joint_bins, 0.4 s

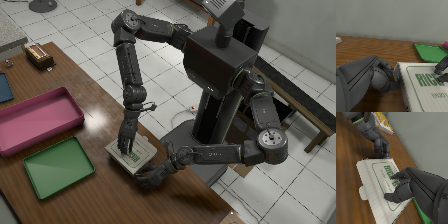R joints 120 17 -128 98 87 -33 50, 550 10 69, -2 -1 -100, 81 58 -2, 53, tips 13 24 105, 17 84 106, 3 96 103, -11 96 101, -25 91 84. L joints 101 50 -122 106 28 -28 136, 603 134 32, 23 -67 -71, -95 -32 0, 20, tips 13 -23 104, 18 -56 106, 3 -55 105, -11 -54 102, -23 -57 92. Torso joints 603. Base. Camera 927 499 994, -49 -42 -76, -72 69 9

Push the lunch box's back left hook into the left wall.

128 128 128 128 128 128 128 170 128 128 128 128 128 128 128 128 128 128 128 128 128 128 128 124 128 133 131 124 117 134 10 129 119 126 127 134 126 128 130 127 128 131 128 128 131 128 128 128 128 128
